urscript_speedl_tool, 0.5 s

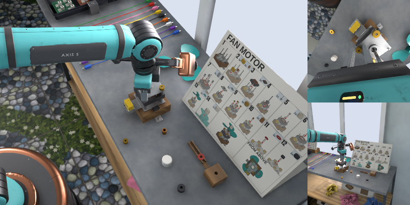R -27 797 608, 0 100 -1, 8 1 100, 25. Camera 926, 0 81 58, 100 0 0

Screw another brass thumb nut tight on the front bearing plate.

speedl(in_tool([0.000, 0.001, -0.001, 0.00, 0.00, -2.10]), a=5)
rq_move(198)
